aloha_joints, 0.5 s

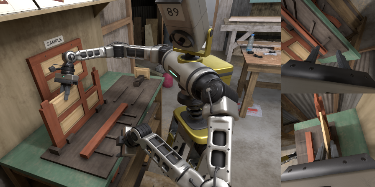R joints 90 43 -84 68 -76 69 -32, 613 -219 1078, 31 43 -85, 81 -58 0, 16. L joints 37 49 -58 128 -132 61 -120, 393 77 941, 38 -51 -77, 24 86 -45, 54. Torso joints 468. Base. Camera 423 644 1548, -21 -83 -51, -96 27 -5
[0.646, 0.863, -1.005, 2.238, -2.296, 1.070, -2.102, 0.49, 1.578, 0.753, -1.464, 1.192, -1.325, 1.196, -0.553, 0.14, 0.468, 0.000, 0.000, 0.000]

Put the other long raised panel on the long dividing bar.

[0.646, 0.863, -1.005, 2.238, -2.296, 1.071, -2.102, 0.49, 1.576, 0.750, -1.466, 1.189, -1.328, 1.196, -0.553, 0.32, 0.468, 0.000, 0.000, 0.000]
